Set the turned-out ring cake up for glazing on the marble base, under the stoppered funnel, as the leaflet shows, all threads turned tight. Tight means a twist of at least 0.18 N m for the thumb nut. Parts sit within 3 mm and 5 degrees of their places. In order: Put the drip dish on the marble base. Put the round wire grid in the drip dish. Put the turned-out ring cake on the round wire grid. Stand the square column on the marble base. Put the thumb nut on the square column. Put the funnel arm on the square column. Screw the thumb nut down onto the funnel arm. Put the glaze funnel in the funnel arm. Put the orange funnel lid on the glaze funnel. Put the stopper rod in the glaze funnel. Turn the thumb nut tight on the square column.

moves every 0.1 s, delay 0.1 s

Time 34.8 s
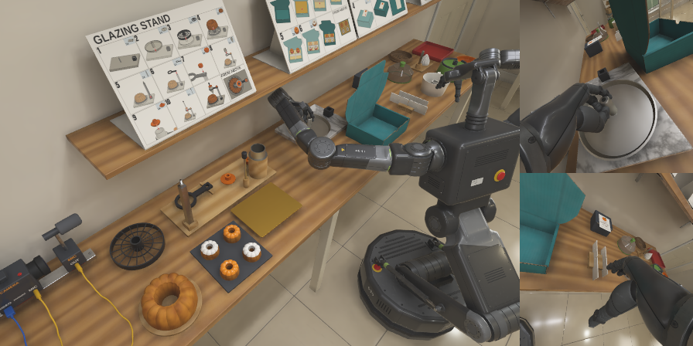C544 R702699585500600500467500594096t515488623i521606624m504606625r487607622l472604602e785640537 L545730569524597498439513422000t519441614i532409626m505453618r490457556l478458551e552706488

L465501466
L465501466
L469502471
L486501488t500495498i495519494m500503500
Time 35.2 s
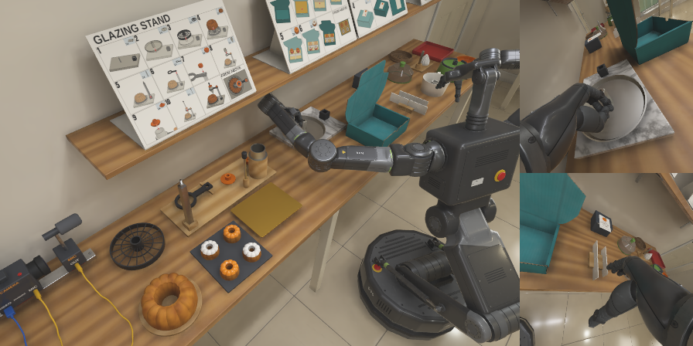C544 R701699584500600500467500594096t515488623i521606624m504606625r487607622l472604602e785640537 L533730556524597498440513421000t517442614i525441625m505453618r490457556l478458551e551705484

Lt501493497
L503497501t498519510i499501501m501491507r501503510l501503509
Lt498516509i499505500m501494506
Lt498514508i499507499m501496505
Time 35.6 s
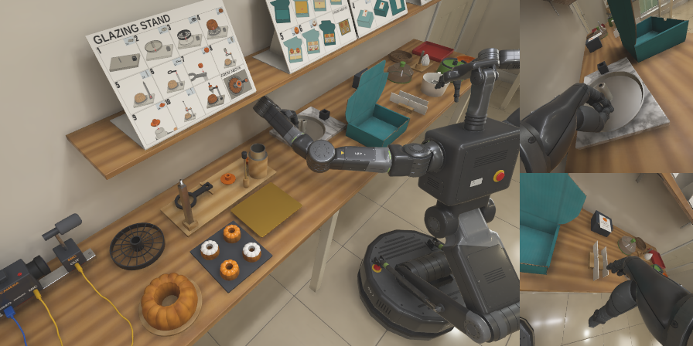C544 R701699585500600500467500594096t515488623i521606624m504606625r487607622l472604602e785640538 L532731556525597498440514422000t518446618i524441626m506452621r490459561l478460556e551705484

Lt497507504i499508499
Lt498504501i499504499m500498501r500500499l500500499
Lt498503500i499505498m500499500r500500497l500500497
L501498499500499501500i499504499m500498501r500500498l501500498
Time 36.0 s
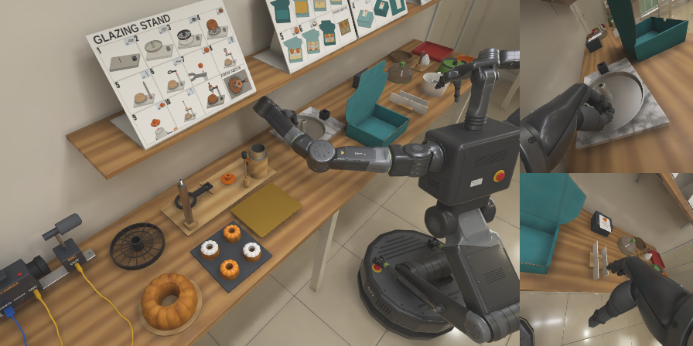C544 R701699584500600500467500594096t515488623i521606624m504606625r487607622l472604602e785640537 L531731556525597498440514422000t517453622i524445626m506452624r491460565l479461559e551705484

L501498498498498504500t498509502i500498500m500492502
L500498496497496506500t498518503i501489501m500483503r500500502l500500501
L500498495495494509500t498522502i501486500m500484501l500500502
L500498494494493510500i500488499m500486500
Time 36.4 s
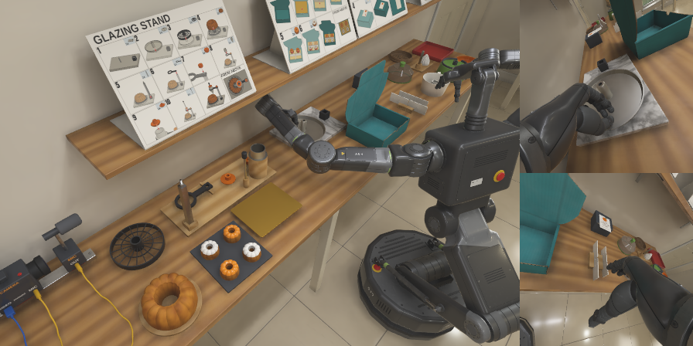C544 R701699584500600500467500594096t515488623i521606624m504606625r487607622l472604602e785640537 L531731555520598496442508419010t516465624i525439627m506440626r491460564l479461558e551705483

L500498494494493511500i499495499r499500501
L500499495494493510500t500502500m500496500
L500499495495493510500r500500501
L500501495495494509500
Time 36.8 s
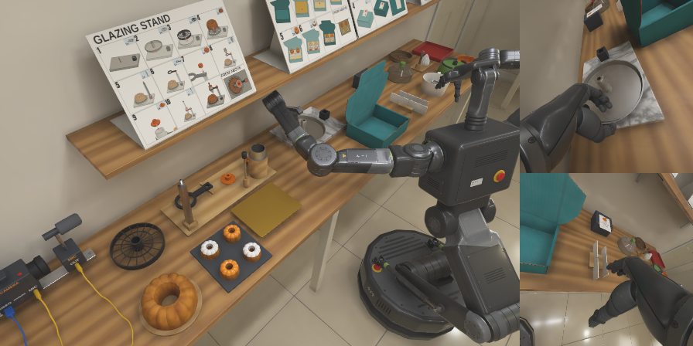C544 R701699584500600500467500594096t515488623i521606624m504606625r487607622l472604602e785640537 L530731553507599488450493414030t515476624i524431626m506430625r490460566l479461560e551704478

L500504496497495506500
L500507497498496503500
L500510497499497501500
L499510496500497501500
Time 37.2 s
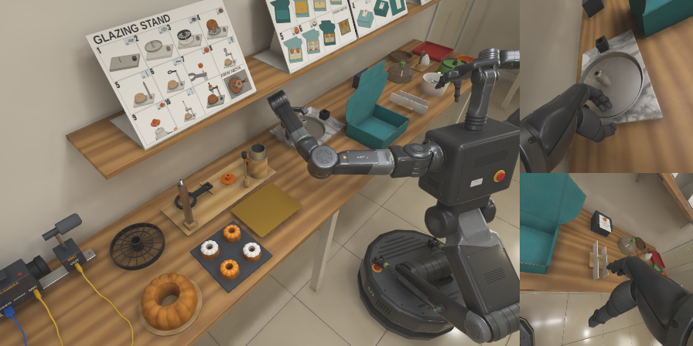C544 R701699584500600500467500594096t515488623i521606624m504606625r487607622l472604602e785640537 L530733551501599485456486411030t515475624i524431626m506430625r490460566l479461560e551704475

L497506494
L495501492500499500500
L493500491500499500500
L492500490
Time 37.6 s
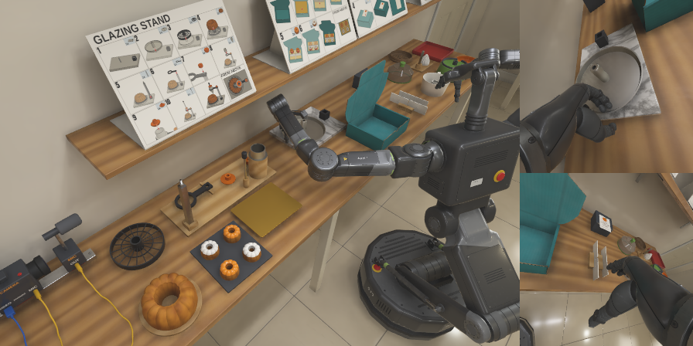C544 R701699584500600500467500594096t515488623i521606624m504606625r487607622l472604602e785640537 L528736549501599485458486410030t515475624i524431626m506430625r490460566l479461560e551704472

L490500488500498500500m500502500
L487501485499497500500
L484502480499495501500m499509499
L480503475499493501500i499504499m498514498
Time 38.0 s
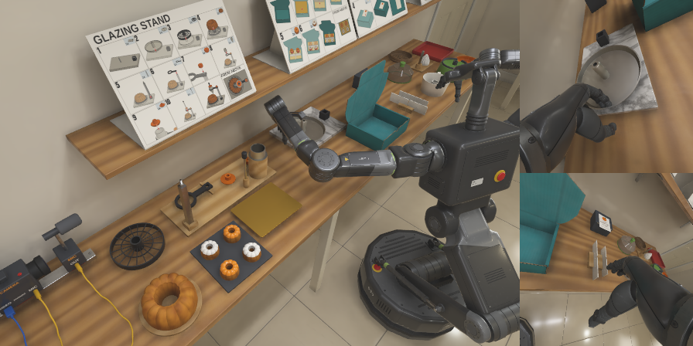C544 R702699585500600500467500594096t515488623i521606624m504606625r487607622l472604602e785640537 L526735546502599486459488410038t515475624i525425627m509419627r490460566l479461560e552704471

L476504471498492501500i498509498m497520496
L473505469497492501500i497516498m496528495
L472505467497491502500i496522497m495536493
L473505468497491502500i495528496m493542491
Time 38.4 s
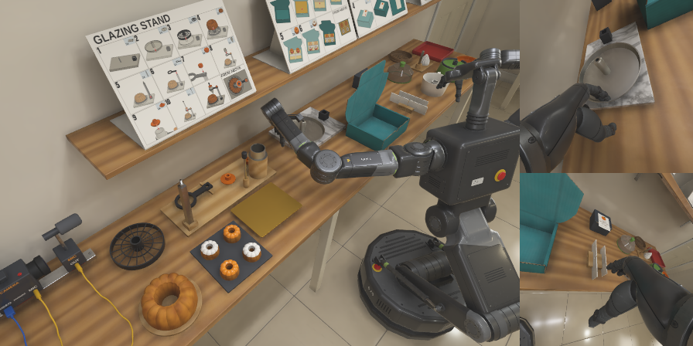C544 R703700585500600500467500595096t515488623i521606624m504606625r487607622l472604602e785640537 L522734542503599487464489407052t515475624i527412626m512404628r490460566l479461560e552704467

L477506473i495532495m493546489
Li495532494m494548486
Li497524494m496540485
L493503490m497535485
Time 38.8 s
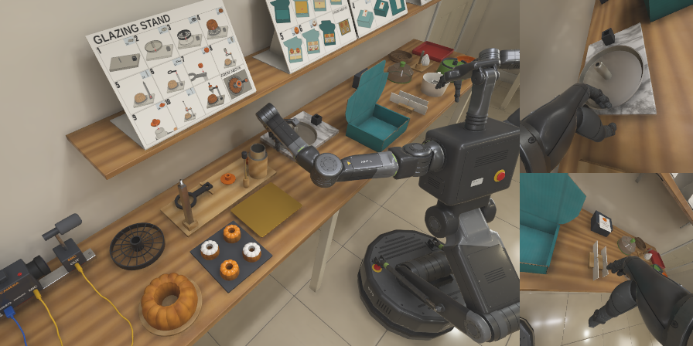C544 R701699584500600500467500594096t515488623i521606624m504606625r487607622l472604602e785640537 L517735536504599487468489406032t515476624i523432625m507424627r490460566l479461560e553704463

Lm501533484
Li499507497
Li499502499
Li500498501
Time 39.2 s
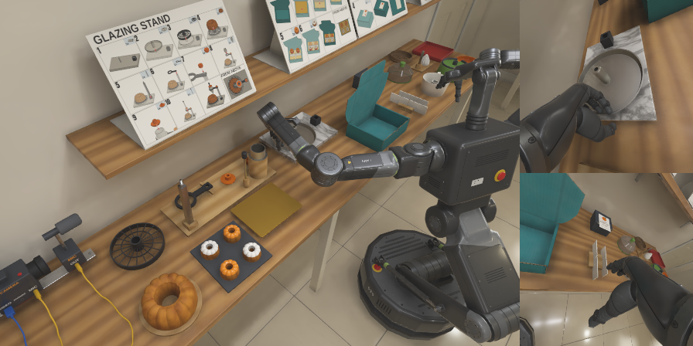C544 R702699585500600500467500594096t515488623i521606624m504606625r487607622l472604602e785640537 L518735536504599487467488406023t515475624i522445621m497430625r490460566l479461560e553704464

Li501495502
Li501493503
L493504488498495502500i501491503
L497505485498492502500i501492502m506528487
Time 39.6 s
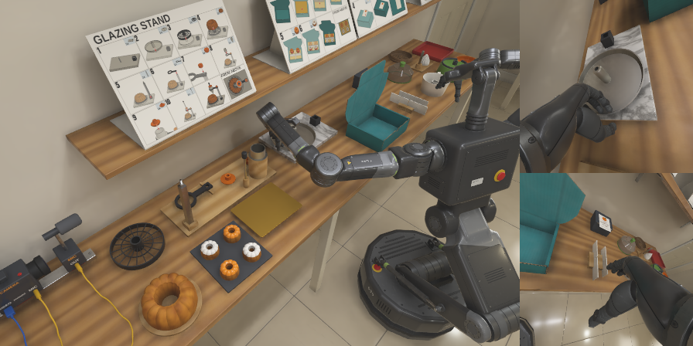C544 R702699585500600500467500594096t515488623i521606624m504606625r487607622l472604602e785640537 L518735536503599487468488406026t515475624i522439624m499430624r490460566l479461560e552703464

L503506481497488501500i501494501m506527487
L510506478497484501500i501496501m505527488
L516506477497483500500
L520505477498483500500
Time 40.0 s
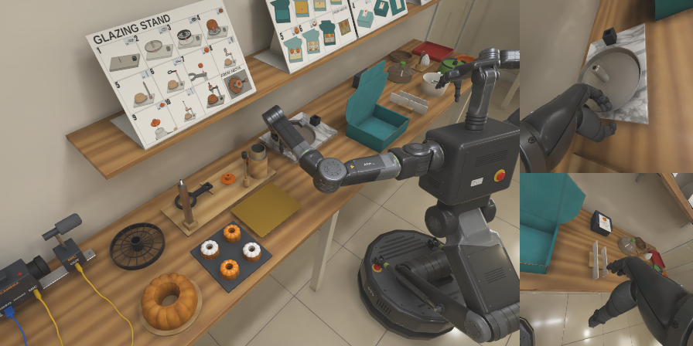C544 R702699585500600500467500594096t515488623i521606624m504606625r487607622l472604602e785640537 L522735532504599487481488403028t515475624i524432625m512433623r490460566l479461560e554703456

L521505478498484500500m493524490
L522505477497484500500e514498467
L523505477497485499500m493524490e514498471
L523506477497486499500
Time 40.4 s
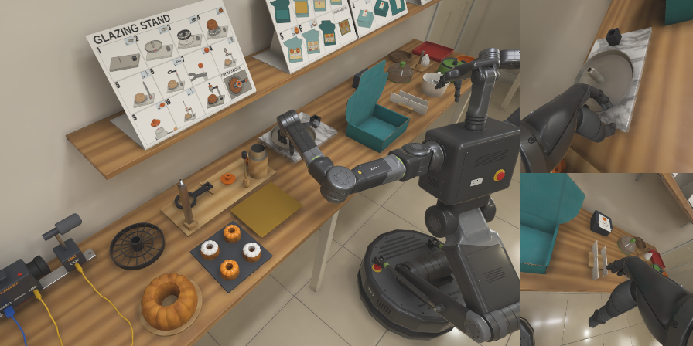C544 R702699585500600500467500594096t515488623i521606624m504606625r487607622l472604602e785640537 L531735528506599489500489401030t515475624i525430626m513430625r490460566l479461560e559700443

L524507476496487499500m493527489
L525507475496488499500i498505499
L527508474495488498500i498509498
L528508472495489498500i498513498m492534488
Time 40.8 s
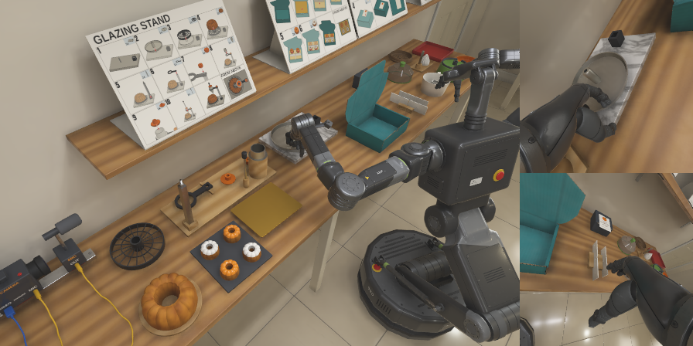C544 R702699585500600500467500594096t515488623i521606624m504606625r487607622l472604602e785640537 L539734525508599492517491402040t515475624i525420627m513421626r490460566l479461560e564699434

L529508471495491498500i498517497
L530509470495493498500i499519497m494536487
L529509470i499522496
L528509469i499523496m501536486
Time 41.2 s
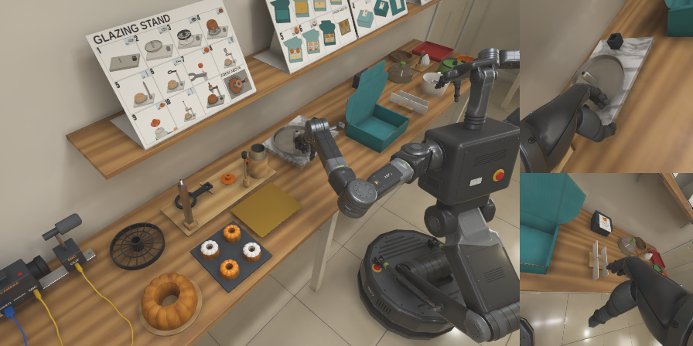C544 R701699585500600500467500594096t515488623i521606624m504606625r487607622l472604602e785640537 L548734519508599494529492405040t515475624i522419626m502421627r490460566l479461560e571697425

L527509469i500524495e518500481
L527508469i501524495e519501482
L526507471i501521495
L527507472i500522495
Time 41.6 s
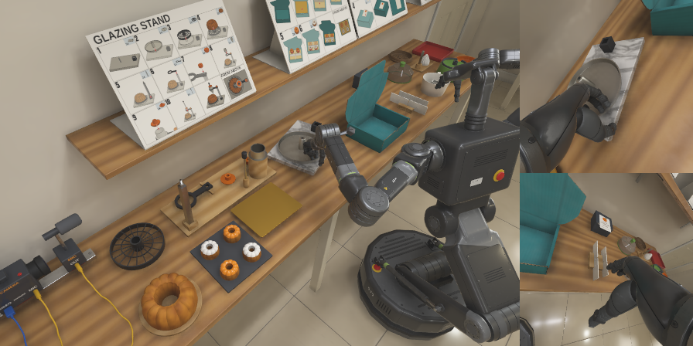C544 R701699585500600500467500594096t515488623i521606624m504606625r487607622l472604602e785640537 L556735511508599493529491405031t515475624i523427625m502431625r490460566l479461560e578698418

L524506476
L515506485i499523495
L506505494
L501504500i499522494m503522489
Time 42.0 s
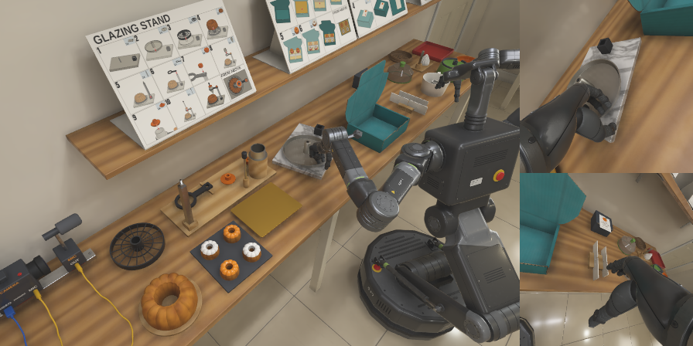C544 R701699584500600500467500594096t515488623i521606624m504606625r487607622l472604602e785640537 L561735507509599493530490405027t515475624i524430625m502436624r490460566l479461560e584698413

L501501501i498519495m503518491
L502494498m503514492
L503486496i498513496m502510495
L504479495i498510496m501507496
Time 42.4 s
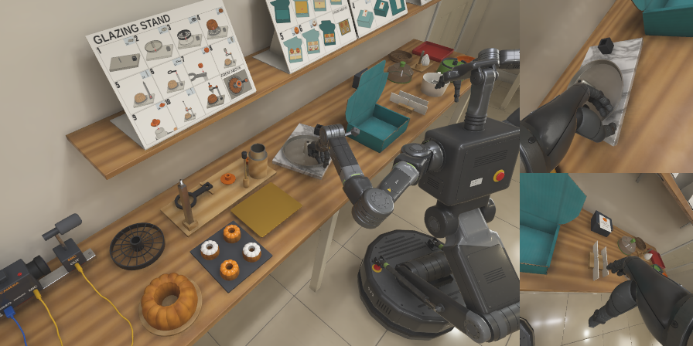C544 R701699584500600500467500594096t515488623i521606624m504606625r487607622l472604602e785640537 L560734509510599490530488405017t515475624i524438625m506448618r490460566l479461560e581697416

L504479498i499503499m501486507e494501505
L501486501i501487503m501481508
Li501485504m499484506
Li501489502
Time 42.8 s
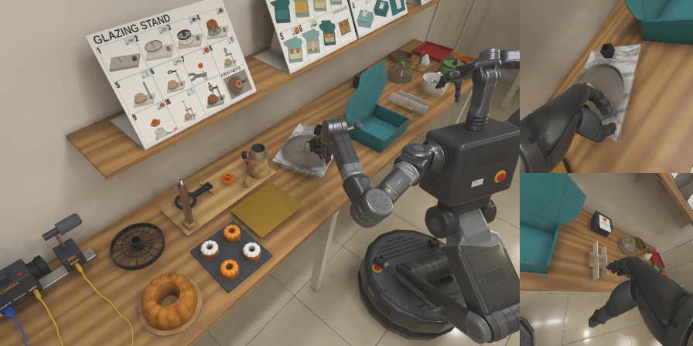C544 R701699584500600500467500594096t515488623i521606624m504606625r487607622l472604602e785640537 L561727507511599489529487405023t515475624i523439624m507436624r490460566l479461560e579697417

Lm499497501
hold
Li500499500
L501499501
L501499502
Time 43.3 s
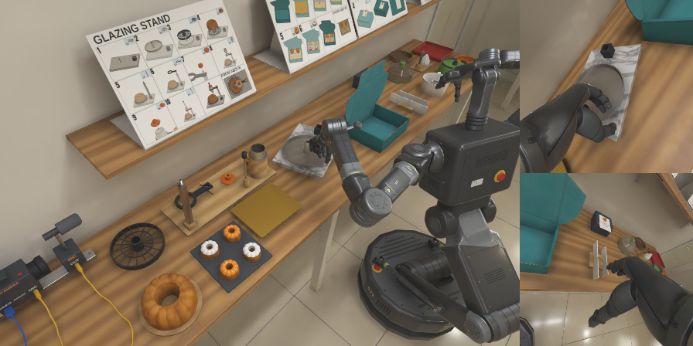C544 R701699584500600500467500594096t515488623i521606624m504606625r487607622l472604602e785640537 L560727508511599489529486405029t515475624i524431625m506431625r490460566l479461560e579697417

hold
hold
hold
L504497510500498499500t500505500i500495500m500494500
L507495522500496497500t500511500i500489500m500489500
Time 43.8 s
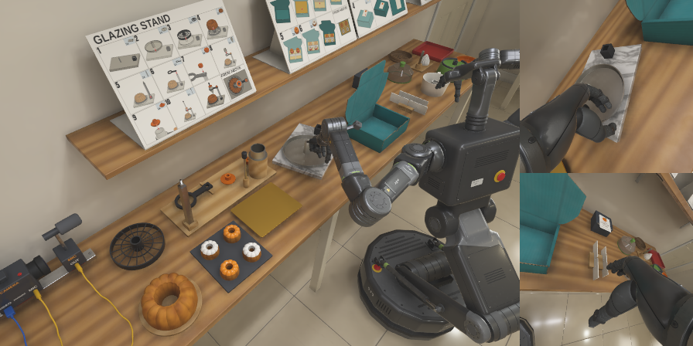C544 R701699584500600500467500594096t515488623i521606624m504606625r487607622l472604602e785640537 L560727508511599489529486405029t515475624i524431625m506431625r490460566l479461560e578697417

L509492537501492494500t500511500i500489500m500489500
L508491545502488492500
L504491548504484489500
L499491546505482487500
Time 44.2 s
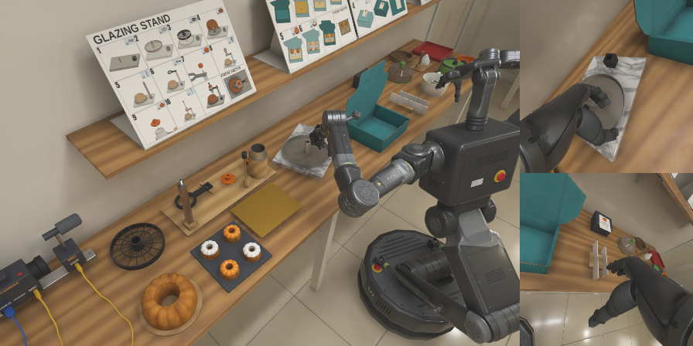C544 R701699584500600500467500594096t515488623i521606624m504606625r487607622l472604602e785640537 L563725520518598492537485408052t515486624i524420625m506420625r490460566l479461560e570696427

L493493542506480486500
L490495538507480487500
L489500541508480488500
L490503545508482489500
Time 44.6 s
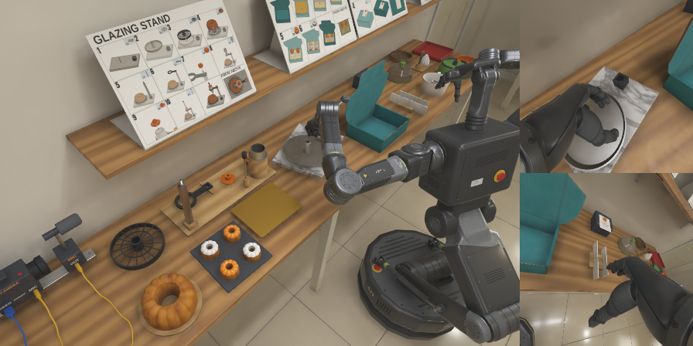C544 R701699584500600500467500594096t515488623i521606624m504606625r487607622l472604602e785640537 L561723538536593506556483419053t515487624i524419625m506419625r490460566l479461560e561697440

L493507547507485491500
L495508544505488493500
L498507536504492496500
L499504527503495498500
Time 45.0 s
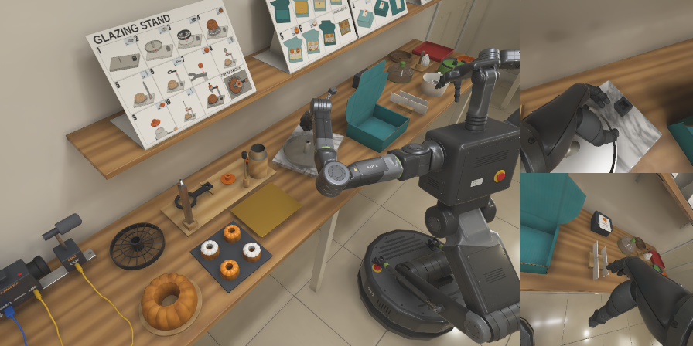C544 R701699584500600500467500594096t515488623i521606624m504606625r487607622l472604602e785640537 L558725556545586523570481431053t515487624i524419625m506419625r490460566l479461560e556701452

L501501514
hold
L501499500
L501499499
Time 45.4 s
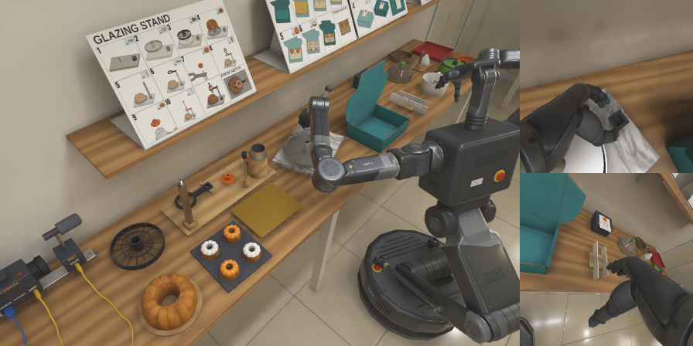C544 R701699584500600500467500594096t515488623i521606624m504606625r487607622l472604602e785640537 L558726564546585527573482434053t515487624i524419625m506419625r490460566l479461560e554703458

hold
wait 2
L501498498
hold
hold
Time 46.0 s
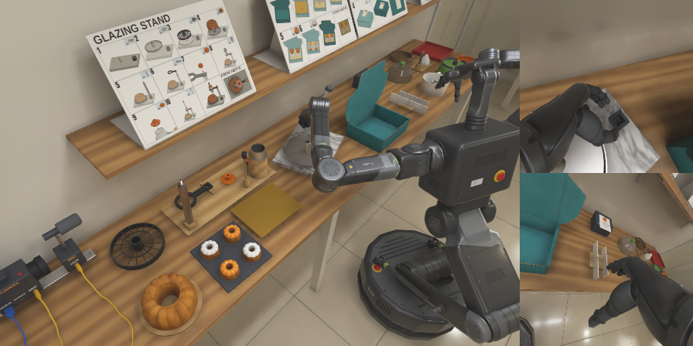C544 R701699584500600500467500594096t515488623i521606624m504606625r487607622l472604602e785640537 L557726563546585527573482434053t515487624i524419625m506419625r490460566l479461560e554703457

L502498499
hold
hold
L505502501
L509505503
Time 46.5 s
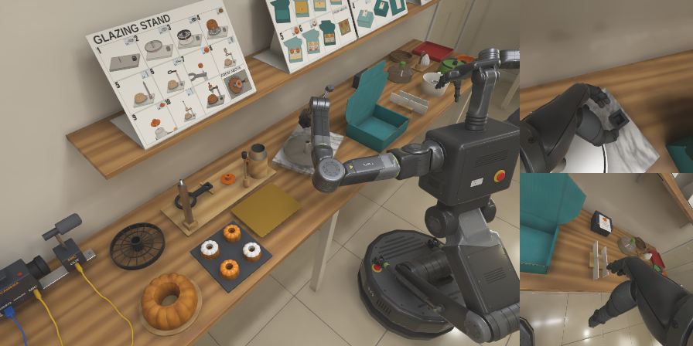C544 R701699584500600500467500594096t515488623i521606624m504606625r487607622l472604602e785640537 L558726563546585527573482434053t515487624i524419625m506419625r490460566l479461560e554703457

L512508504
L511509504
L509510504
L508511503
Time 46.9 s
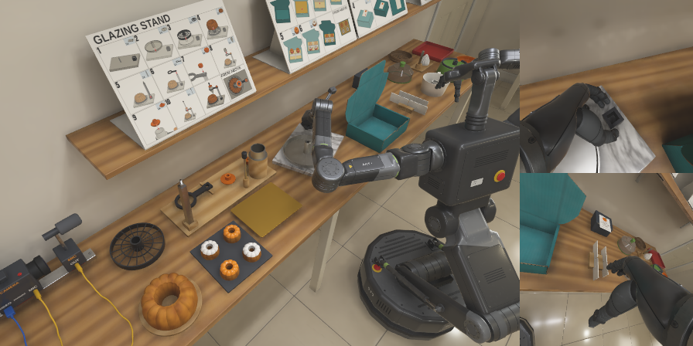C544 R701699584500600500467500594096t515488623i521606624m504606625r487607622l472604602e785640537 L561730565546585527573482434053t515487624i524419625m506419625r490460566l479461560e554703458

L507511502
L506510500
L507506497
L508502493
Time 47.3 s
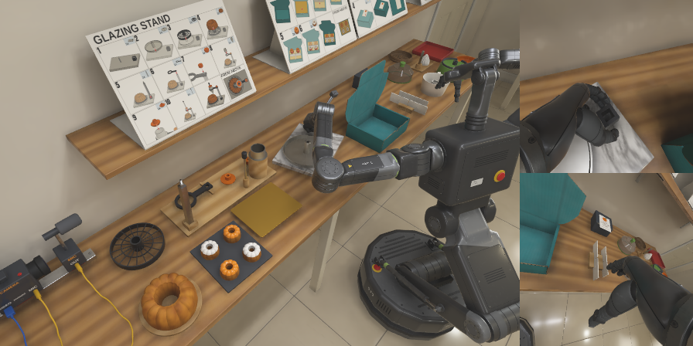C544 R701699584500600500467500594096t515488623i521606624m504606625r487607622l472604602e785640537 L564734566546585527572482434053t515487624i524419625m506419625r490460566l479461560e554704458

L509499492
L510499491500501499500
L512499488500503499500
L516499484500506500500i499507501m500504500
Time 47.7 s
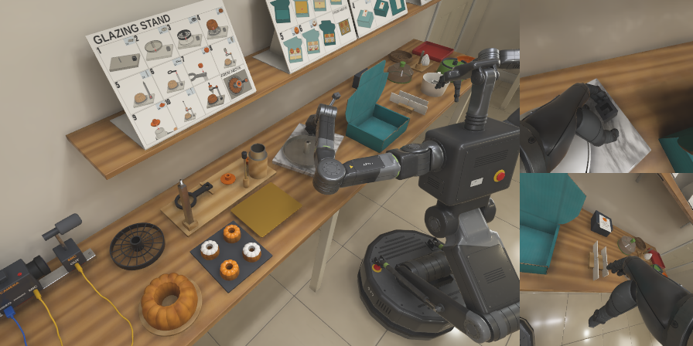C544 R701699585500600500467500594096t515488623i521606624m504606625r487607622l472604602e785640537 L566735563546585527572482433059t515487624i524411625m506414625r490460566l479461560e554703456

L520500480499509500500i499512501m500508500
L523500477499510499500i498519501m499514499
L525501475498510498500i498526501m499520499e506497481
L525501473498510499500i498530500m498524498e508495481
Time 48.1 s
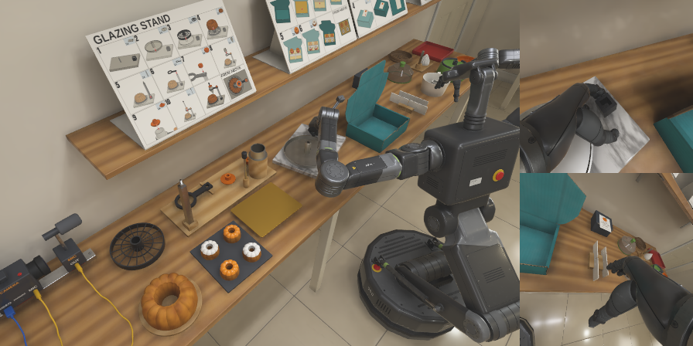C544 R701699585500600500467500594096t515488623i521606624m504606625r487607622l472604602e785640537 L570734558547585524566484427071t515487624i525400624m507403626r490460566l479461560e556700450

L524501472498511499500i497534499m498527497e508496480
L521501471498511499500i497535498m499528496e510492479
L519500471498510499500i496534497m499527496e510494479
L517501471498510499500i497532496m499524495e511493480
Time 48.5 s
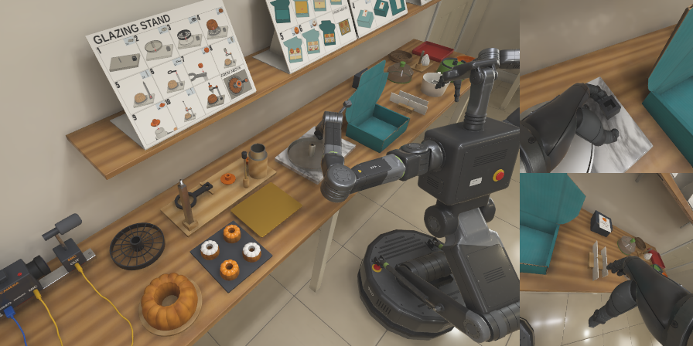C544 R701699585500600500467500594096t515488623i521606624m504606625r487607622l472604602e786640537 L577734549550585518556484419059t515487624i525413625m507414626r490460566l479461560e560698442

L516500470498510499500i497529495m499522494e512493479
L514500469498510499500i497527494m499520494e513494479
L514500468498510499500
L513500468499510499500
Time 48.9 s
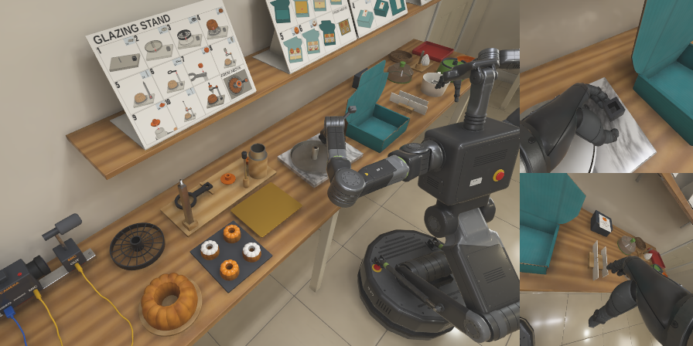C544 R701699585500600500467500594096t515488623i521606624m504606625r487607622l472604602e786640537 L581735540552585511546483413051t515487624i524420625m506422624r490460566l479461560e564696435

L513500471498510499500m500515496
L511501475498508500500i497523495m500514496
L507501486498506500500i497527496m500493502
L503502496m501485504
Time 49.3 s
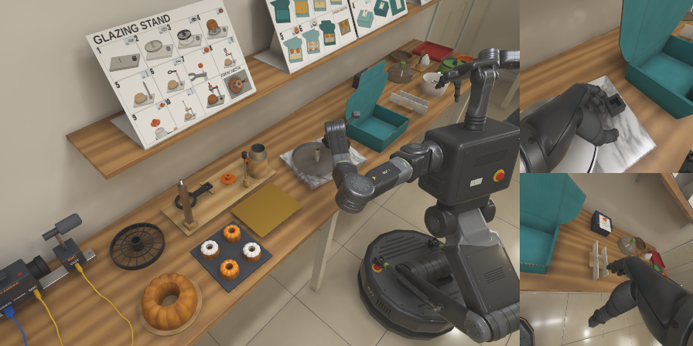C544 R701699585500600500467500594096t515488623i521606624m504606625r487607622l472604602e785640537 L584734532553585506537484409048t515487624i524412625m506436621r490460566l479461560e569694428

L500502503i497534495m501486504
L499502504i497533495m500492502
L500501502i497530494
Lm500498500
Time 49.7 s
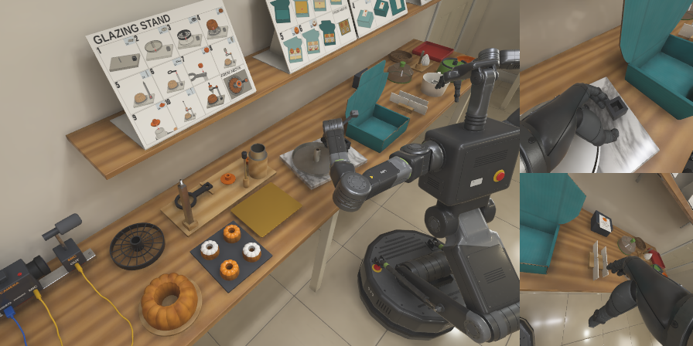C544 R701699585500600500467500594096t515488623i521606624m504606625r487607622l472604602e785640537 L583734535553585505536483408051t515487624i524422626m506420625r490460566l479461560e567695430

Li497524494
Li497522495
Li497521495
L501500496i497520495
L499500498i498519495
L497500500i498518496
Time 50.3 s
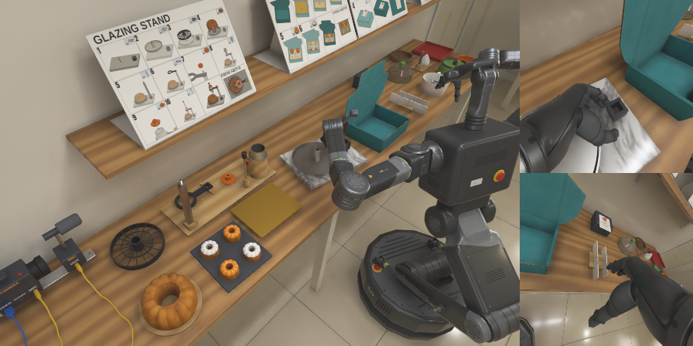C544 R701699585500600500467500594096t515488623i521606624m504606625r487607622l472604602e785640537 L583734535553585504535483408051t515487624i522424625m506419625r490460566l479461560e566695431

L496499502i499516496
L496493501i499513497
L497485498i500509498
L497476496i500505499
